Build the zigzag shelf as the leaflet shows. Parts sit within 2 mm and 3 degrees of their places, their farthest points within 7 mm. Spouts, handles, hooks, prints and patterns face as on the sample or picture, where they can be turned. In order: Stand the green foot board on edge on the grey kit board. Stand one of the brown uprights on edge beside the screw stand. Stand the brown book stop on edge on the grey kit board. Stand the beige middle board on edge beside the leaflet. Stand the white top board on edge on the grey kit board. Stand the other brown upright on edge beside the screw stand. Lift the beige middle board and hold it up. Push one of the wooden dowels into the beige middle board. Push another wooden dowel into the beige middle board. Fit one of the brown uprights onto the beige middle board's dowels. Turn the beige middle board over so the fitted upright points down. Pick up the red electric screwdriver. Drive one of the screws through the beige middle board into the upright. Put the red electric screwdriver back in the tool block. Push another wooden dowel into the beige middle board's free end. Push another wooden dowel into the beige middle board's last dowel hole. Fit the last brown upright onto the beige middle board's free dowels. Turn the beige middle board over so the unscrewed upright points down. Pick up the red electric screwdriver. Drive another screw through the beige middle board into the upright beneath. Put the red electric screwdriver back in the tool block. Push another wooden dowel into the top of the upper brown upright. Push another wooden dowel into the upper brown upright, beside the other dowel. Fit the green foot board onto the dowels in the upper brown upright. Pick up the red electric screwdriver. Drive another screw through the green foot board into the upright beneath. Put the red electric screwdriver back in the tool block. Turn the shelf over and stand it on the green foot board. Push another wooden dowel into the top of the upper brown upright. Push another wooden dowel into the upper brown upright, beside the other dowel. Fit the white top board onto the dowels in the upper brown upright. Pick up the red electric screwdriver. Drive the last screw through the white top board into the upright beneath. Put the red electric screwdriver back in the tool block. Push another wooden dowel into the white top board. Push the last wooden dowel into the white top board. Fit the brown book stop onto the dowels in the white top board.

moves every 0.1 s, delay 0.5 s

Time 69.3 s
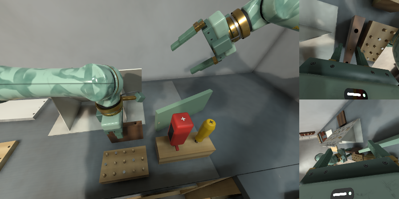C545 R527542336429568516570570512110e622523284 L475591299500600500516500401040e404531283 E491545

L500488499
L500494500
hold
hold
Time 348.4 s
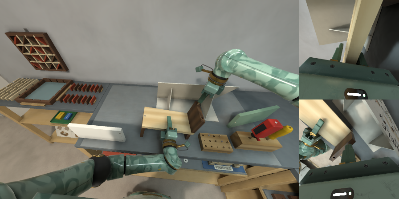C546 R564603345484599502555507583000e614549284 L528631337505500600484599501036e457608271 E505546

hold
hold
hold
hold
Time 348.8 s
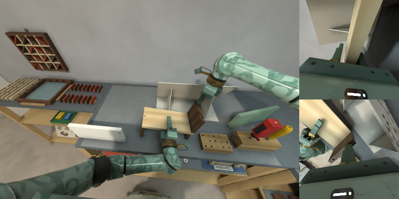C546 R563604345484599502555507583000e614551284 L528631337505500600484599501036e457608271 E505546

hold
R500503500
R501499499499501500500
R505495495499504500500
R509491490499508499510
R515493483498514498509
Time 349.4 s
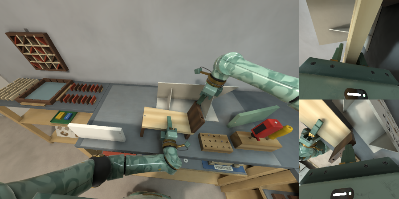C546 R563604345485599502555507583000e614551284 L528630337505500600484599501036e457608271 E505546

R520498477497520497507
R523502472496525497500
R524503470496528496500
R525504469496530496500
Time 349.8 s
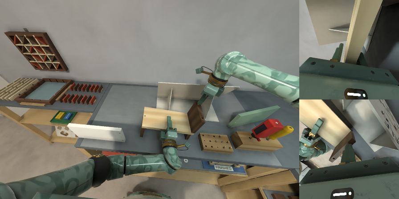C546 R565603342485599501560508580010e616549282 L528630337505500600484599501036e457608271 E505546

R525504468497530496500
R524505469497529496500
R523508471498527496500
R520516475498523497500
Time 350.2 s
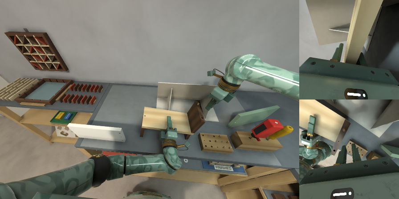C546 R575603332490600501584507554017e624546273 L527631337505500600484599501036e456608271 E505546

R515525480499518498500
R510537487499512498500
R506545493499506499500
R503548497500503499500
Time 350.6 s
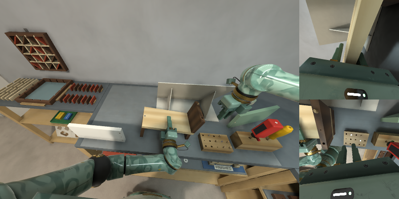C546 R585605319497600501599503515017e632544262 L528630337505500600484599501036e457608271 E505546

R502543498500502499500
R502532498
R501520499
R500510499
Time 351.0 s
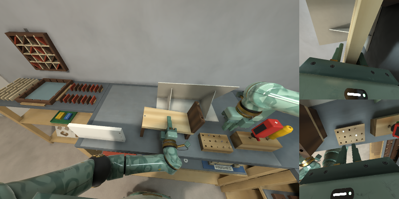C546 R590620313499600500600501496017e634549257 L528630337505500600484599501036e457608271 E505546

hold
hold
hold
hold
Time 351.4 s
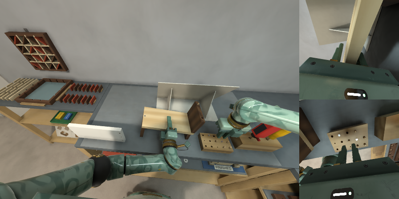C546 R591634312500600499600500494017e632554258 L528631337505500600484599501036e456608271 E505546

hold
R500499500500501500500
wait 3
R500507500
R500514500
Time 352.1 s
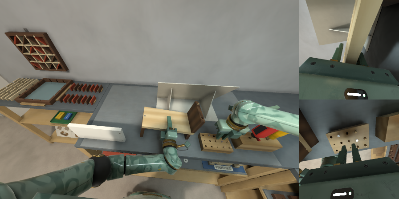C546 R591635312500600500600500493017e632555258 L528631337505500600484599501036e457608271 E505546

R499520500
R499520500501500500500e497505504
R500516499
R500510500
hold
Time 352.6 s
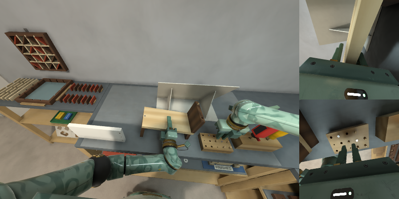C546 R591637313500600500600500493017e632556259 L528631337505500600484599501036e457608271 E505546

R500501500
hold
R500500500500500500483
hold
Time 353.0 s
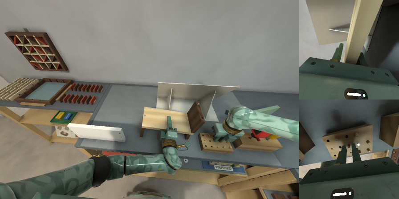C546 R591645312500600500600500493017e631558260 L528631337505500600484599501036e457608271 E505546

hold
hold
hold
hold
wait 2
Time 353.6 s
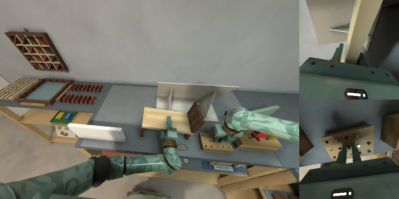C546 R591646313500600500600500493017e631558260 L528631337505500600484599501036e457608271 E505546

R500495499
R499490499
R499482500500499500500
R498474501500498500500
R495464501500497501500
R493455502500495501500
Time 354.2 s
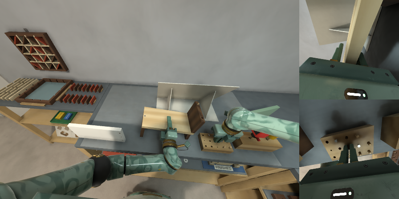C546 R591644312500600500600500493006e631558260 L528631337505500600484599501036e457608271 E505546

R491448503500493501500
R490445503500492501500
R488445504499491501500
R487447505499489501500
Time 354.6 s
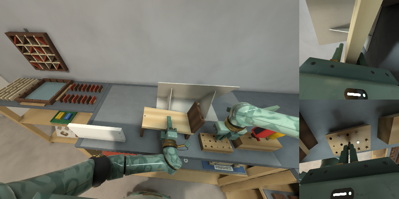C546 R590634313499600501600501496006e632554258 L528631337505500600484599501036e457608271 E505546

R484457506500485502500
R482468507501481503500
R479481509501476503500
R475491511502473504500
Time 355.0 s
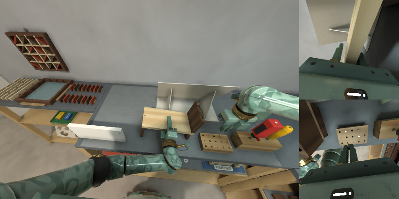C546 R586612315498600501600502507006e633546258 L528631337505500600484599501036e457608271 E505546

R472498512503470504500
R472500512504470504500
R473501512504472504500
R474501511503475504500
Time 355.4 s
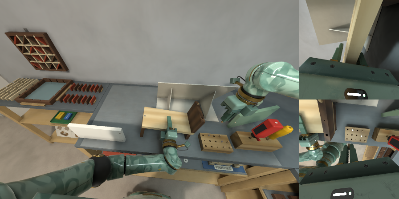C546 R579598318494600501594505533006e631542263 L528631337505500600484599501036e457608271 E505546

R479501509503481503500
R485501506502488502500
R493500503
R498500500501499500500
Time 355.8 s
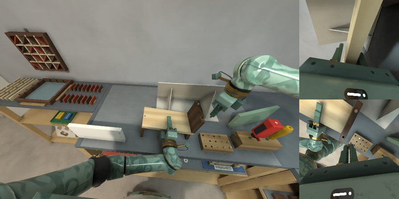C546 R567597323488599501571508570006e626545271 L528631337505500600484599501036e457608271 E505546

hold
hold
R500499500
hold
